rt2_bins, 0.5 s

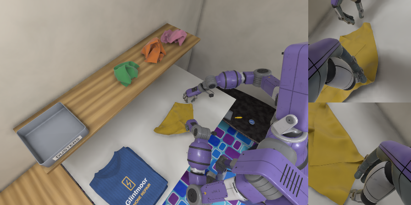R 530 -178 830, 0 0 -100, 76 64 0, 21, tips 15 29 124, 21 65 125, 4 65 125, -13 66 122. L 389 14 839, 0 0 -100, -77 64 0, 0, tips 12 -58 119, 20 -49 122, 2 -61 125, -13 -53 121. Base. Camera 288 509 1826, 36 -42 -83, -76 -65 0

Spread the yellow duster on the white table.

0 120 131 110 128 127 155 198 128 128 128 128 128 128 128 128 128 128 128 128 128 128 128 128 128 128 254 128 128 128 128 128 128 128 128 128 128 128 128 128 128 128
